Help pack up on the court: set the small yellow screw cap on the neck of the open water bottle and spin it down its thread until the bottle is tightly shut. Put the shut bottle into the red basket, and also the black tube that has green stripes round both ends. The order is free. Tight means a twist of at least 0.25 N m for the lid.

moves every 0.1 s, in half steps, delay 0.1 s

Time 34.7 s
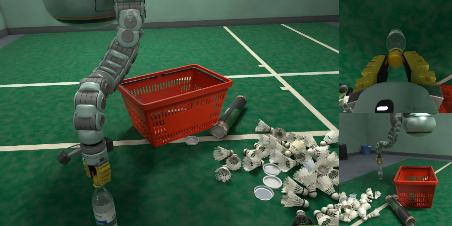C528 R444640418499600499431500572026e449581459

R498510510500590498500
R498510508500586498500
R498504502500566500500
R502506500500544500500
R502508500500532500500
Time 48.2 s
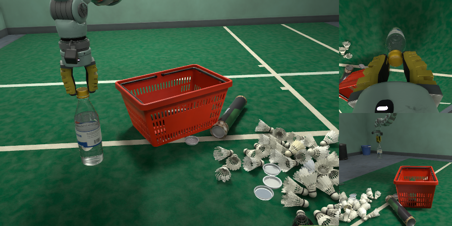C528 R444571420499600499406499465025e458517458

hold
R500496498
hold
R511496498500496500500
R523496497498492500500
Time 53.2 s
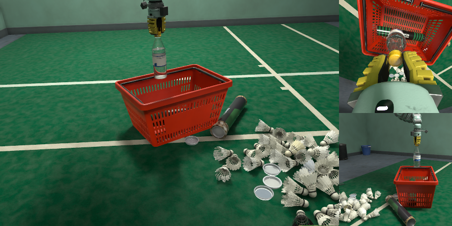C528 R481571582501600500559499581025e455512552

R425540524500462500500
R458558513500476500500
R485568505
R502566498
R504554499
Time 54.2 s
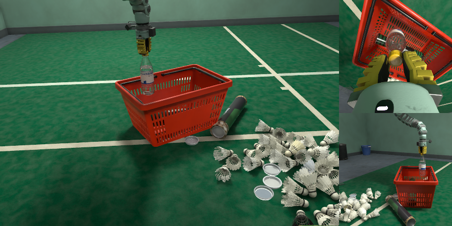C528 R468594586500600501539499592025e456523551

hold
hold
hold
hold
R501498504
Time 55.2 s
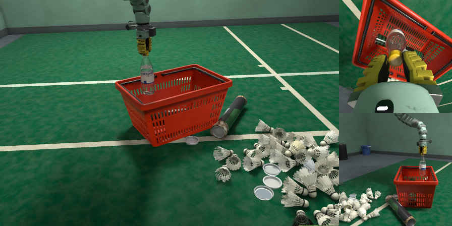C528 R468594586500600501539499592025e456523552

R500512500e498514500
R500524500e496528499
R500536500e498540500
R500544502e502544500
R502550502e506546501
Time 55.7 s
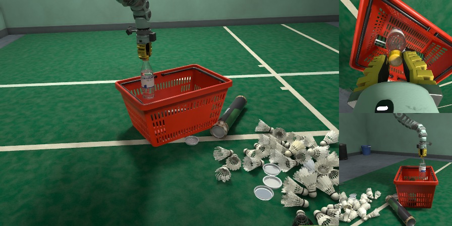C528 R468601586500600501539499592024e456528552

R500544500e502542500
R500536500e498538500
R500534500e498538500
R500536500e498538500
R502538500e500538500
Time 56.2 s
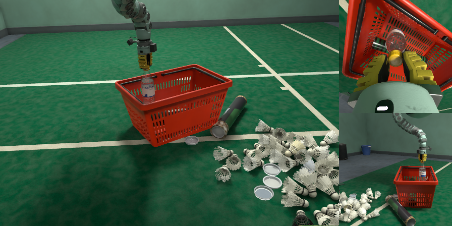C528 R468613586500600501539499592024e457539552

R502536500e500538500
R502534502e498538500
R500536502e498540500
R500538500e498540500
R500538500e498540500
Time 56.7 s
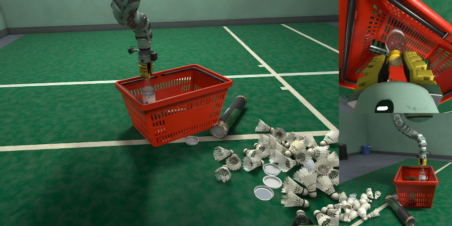C528 R468623586500600501539499592024e457550552

R500536500e498540500
R500536500e498538500
R500536500e498538500
R500530500e496536499
R502520502e492530500
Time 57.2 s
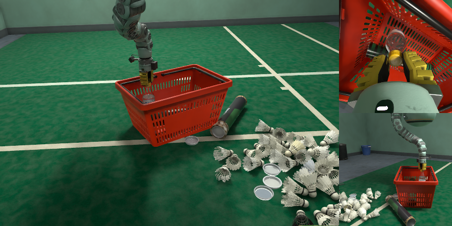C528 R468634586500600501539499592024e457561552

hold
R500500500
hold
hold
hold
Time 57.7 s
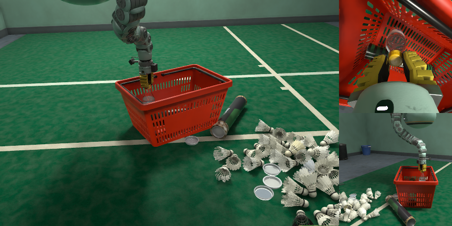C528 R468636586500600501539499592024e456565551

hold
hold
R502502500
R502506500
R502508500
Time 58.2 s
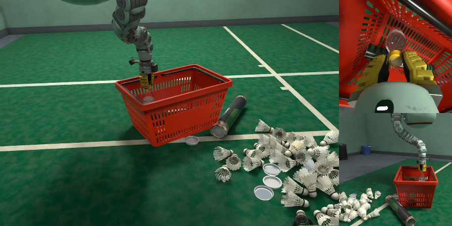C528 R468636586500600501539499592024e456565551

R500508500
R500508500
R500508502
R502508502
R502506502
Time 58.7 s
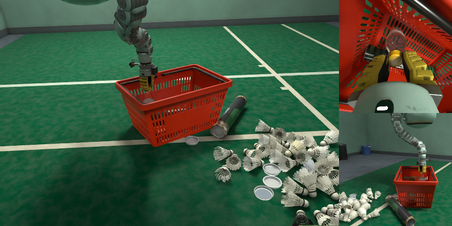C528 R468639586500600500539500592024e458566552

R502508500
R500508500
R498496498
hold
hold
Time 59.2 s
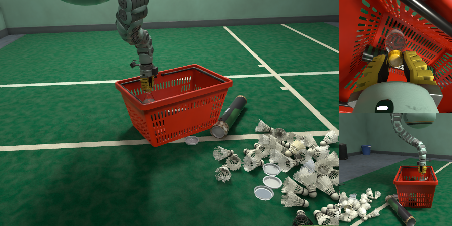C528 R468640587500600501539499592025e459566552

hold
hold
hold
hold
R498502500500500500531
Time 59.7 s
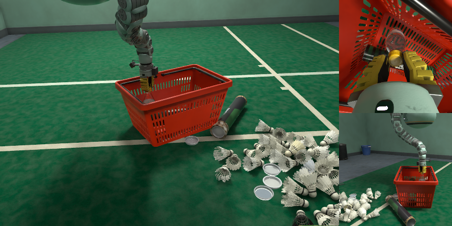C528 R468640586500600501539499592025e459566552

hold
hold
R500500498
hold
hold
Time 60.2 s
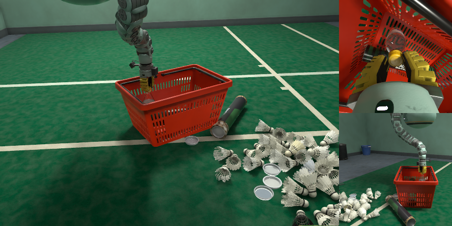C528 R468640586500600501539499592032e459566552

hold
hold
R500496500
R500482502
R500464502500500500537
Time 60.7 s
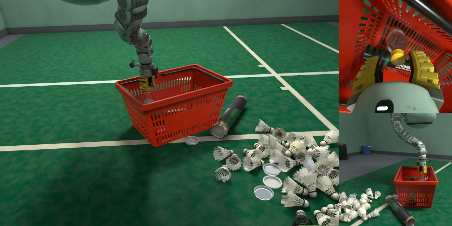C528 R468639586500600501539499592050e458566552

R500446502
R498436500
R498432500
R498434500
R500444502
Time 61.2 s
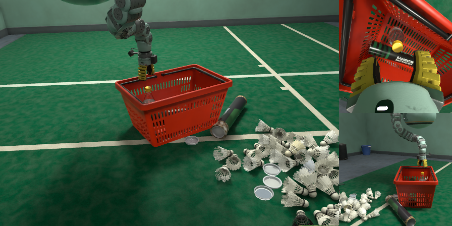C528 R468623586500600501539499592066e451560551

R500460502
R498478502
hold
hold
R502500500
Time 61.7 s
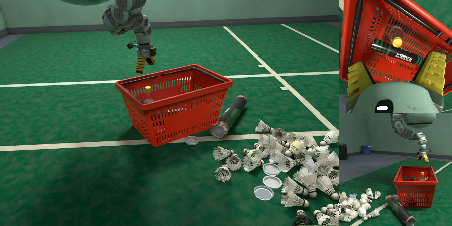C528 R468616586500600501539499592087e448555551

hold
hold
hold
hold
hold
hold
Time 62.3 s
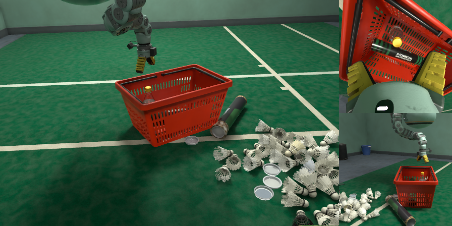C528 R468616586500600501539499592087e448555551

hold
hold
hold
hold
hold
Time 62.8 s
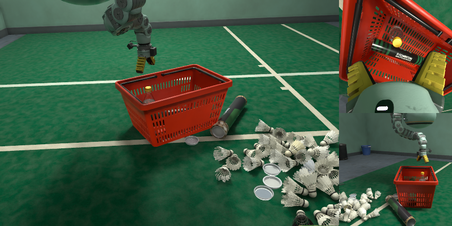C528 R468616586500600501539499592087e448555551

done
